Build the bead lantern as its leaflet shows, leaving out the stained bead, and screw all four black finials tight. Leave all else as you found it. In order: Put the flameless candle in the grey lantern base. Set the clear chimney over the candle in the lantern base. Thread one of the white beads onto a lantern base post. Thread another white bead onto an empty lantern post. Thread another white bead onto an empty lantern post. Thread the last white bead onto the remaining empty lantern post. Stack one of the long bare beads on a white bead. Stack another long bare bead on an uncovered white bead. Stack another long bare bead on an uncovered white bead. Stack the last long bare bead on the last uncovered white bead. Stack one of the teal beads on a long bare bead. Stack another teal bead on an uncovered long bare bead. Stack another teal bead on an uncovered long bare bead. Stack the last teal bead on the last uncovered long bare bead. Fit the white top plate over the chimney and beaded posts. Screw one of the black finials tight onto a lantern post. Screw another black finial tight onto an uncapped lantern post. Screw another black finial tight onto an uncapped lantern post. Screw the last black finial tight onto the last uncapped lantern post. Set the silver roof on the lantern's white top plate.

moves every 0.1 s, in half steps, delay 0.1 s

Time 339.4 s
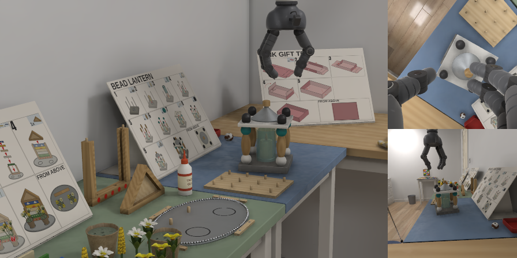C513 R560562700500600500401500483050t500463676i515536678m485535678e662442726

hold
hold
hold
hold
hold
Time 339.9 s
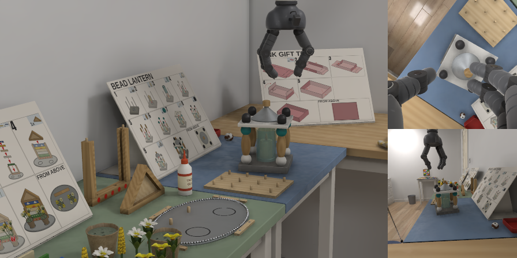C513 R560562700500600500401500483050t500463676i515536678m485535678e662442726

done
